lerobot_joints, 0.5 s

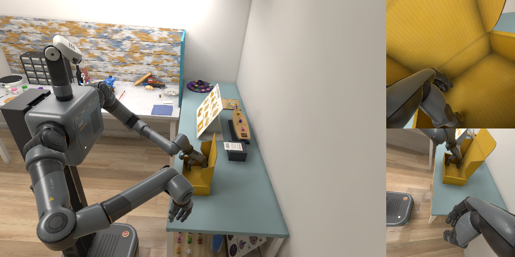R joints 42 65 -43 106 86 -80 -14, 526 -242 1033, -29 -26 -92, 46 81 -38, 16, tips 17 31 123, 25 63 124, 6 64 124, -14 66 121. L joints 19 30 -36 91 9 -63 51, 610 193 881, -1 -1 -100, -99 -11 2, 62, tips 17 -7 123, 27 -86 125, 6 -86 125, -16 -87 121. Torso joints 774. Base. Camera 576 -792 1838, -1 83 -56, 100 5 7
{"right_j1.pos": 42.2, "right_j2.pos": 65.3, "right_j3.pos": -42.7, "right_j4.pos": 106.2, "right_j5.pos": 85.8, "right_j6.pos": -80.3, "right_j7.pos": -13.9, "right_grip.pos": 16, "right_thumb_x.pos": 17.0, "right_thumb_y.pos": 31.4, "right_thumb_z.pos": 122.8, "right_index_x.pos": 25.0, "right_index_y.pos": 62.8, "right_index_z.pos": 124.2, "right_middle_x.pos": 5.6, "right_middle_y.pos": 64.1, "right_middle_z.pos": 124.1, "right_ring_x.pos": -14.3, "right_ring_y.pos": 65.7, "right_ring_z.pos": 120.9, "left_j1.pos": 18.8, "left_j2.pos": 30.5, "left_j3.pos": -36.5, "left_j4.pos": 91.4, "left_j5.pos": 8.8, "left_j6.pos": -63.1, "left_j7.pos": 50.7, "left_grip.pos": 65, "left_thumb_x.pos": 16.8, "left_thumb_y.pos": -7.3, "left_thumb_z.pos": 123.1, "left_index_x.pos": 27.2, "left_index_y.pos": -86.4, "left_index_z.pos": 124.7, "left_middle_x.pos": 5.6, "left_middle_y.pos": -85.9, "left_middle_z.pos": 124.5, "left_ring_x.pos": -16.1, "left_ring_y.pos": -86.5, "left_ring_z.pos": 121.0, "t1.pos": 774.0, "forward.pos": 0.0, "left.pos": 0.0, "turn_left.pos": 0.0}

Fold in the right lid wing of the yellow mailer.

{"right_j1.pos": 42.1, "right_j2.pos": 65.4, "right_j3.pos": -42.6, "right_j4.pos": 106.3, "right_j5.pos": 85.8, "right_j6.pos": -80.2, "right_j7.pos": -13.9, "right_grip.pos": 21, "right_thumb_x.pos": 16.8, "right_thumb_y.pos": 28.3, "right_thumb_z.pos": 123.8, "right_index_x.pos": 25.6, "right_index_y.pos": 64.9, "right_index_z.pos": 124.6, "right_middle_x.pos": 5.6, "right_middle_y.pos": 65.3, "right_middle_z.pos": 124.3, "right_ring_x.pos": -14.5, "right_ring_y.pos": 66.0, "right_ring_z.pos": 121.4, "left_j1.pos": 21.1, "left_j2.pos": 32.2, "left_j3.pos": -34.3, "left_j4.pos": 86.6, "left_j5.pos": 13.1, "left_j6.pos": -59.6, "left_j7.pos": 46.9, "left_grip.pos": 65, "left_thumb_x.pos": 16.9, "left_thumb_y.pos": -7.3, "left_thumb_z.pos": 123.1, "left_index_x.pos": 27.4, "left_index_y.pos": -86.9, "left_index_z.pos": 124.7, "left_middle_x.pos": 5.6, "left_middle_y.pos": -86.5, "left_middle_z.pos": 124.0, "left_ring_x.pos": -15.8, "left_ring_y.pos": -86.7, "left_ring_z.pos": 121.0, "t1.pos": 774.0, "forward.pos": 0.0, "left.pos": 0.0, "turn_left.pos": 0.0}
